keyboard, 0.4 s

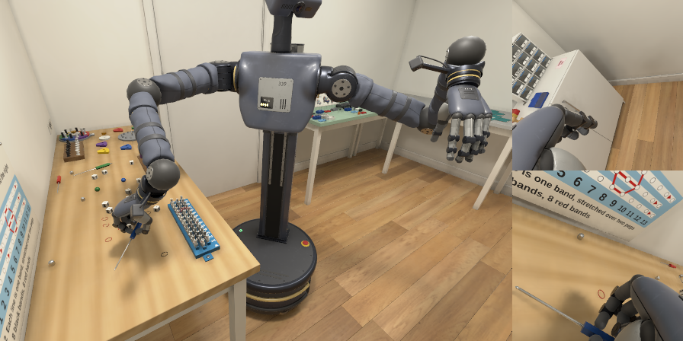R -316 476 520, -2 100 9, -100 -3 9, 2, tips 18 34 106, 18 56 108, 7 45 66, -10 42 59, -22 40 54. L 448 210 547, 0 100 0, 25 0 97, 96, tips 15 12 123, 21 -106 124, 4 -106 125, -13 -107 122, -28 -104 102. Base. Camera 530, 1 47 89, 100 -3 0

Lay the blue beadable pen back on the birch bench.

R> a8 f14 s9 k5 e15 j3 x2
